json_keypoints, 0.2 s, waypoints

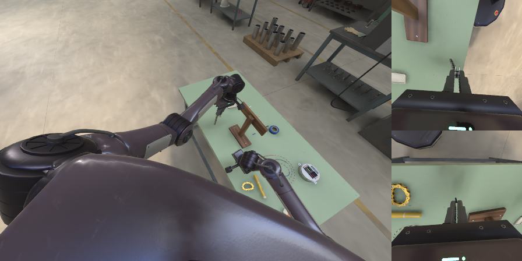R 415 -104 68, 30 4 -95, 57 80 21, 3. L 605 89 183, -12 18 -98, -78 59 20, 9. Base. Camera 117 26 790, 46 20 -86, 40 -92 0
{"right": {"points": [378.9, -108.4, 182.1, 408.0, -113.4, 65.2, 421.2, -94.7, 70.1]}, "left": {"points": [618.6, 68.1, 300.7, 593.2, 98.2, 186.4, 616.2, 80.7, 180.5]}, "base": [0.0, 0.0, 0.000]}

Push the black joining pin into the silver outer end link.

{"right": {"points": [370.8, -107.8, 194.7, 419.1, -102.0, 84.6, 426.0, -84.1, 90.4]}, "left": {"points": [622.1, 70.9, 302.6, 599.6, 96.7, 187.1, 615.1, 84.1, 183.1]}, "base": [0.1, -0.1, 0.000]}
